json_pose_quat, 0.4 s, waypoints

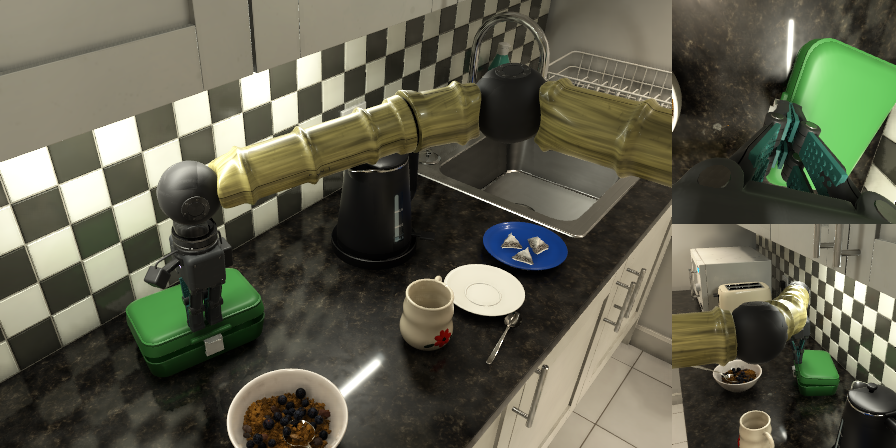R 897 -493 100, 4 -2 -100, 51 -86 4, 0. Camera 724 210 751, -4 -82 -56, -100 5 0
{"arm": {"position": [0.897, -0.493, 0.100], "rotation": [0.016, 0.964, 0.263, 0.017], "gripper": 0.000}}

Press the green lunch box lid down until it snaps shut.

{"arm": {"position": [0.896, -0.494, 0.093], "rotation": [0.014, 0.965, 0.263, 0.017], "gripper": 0.005}}
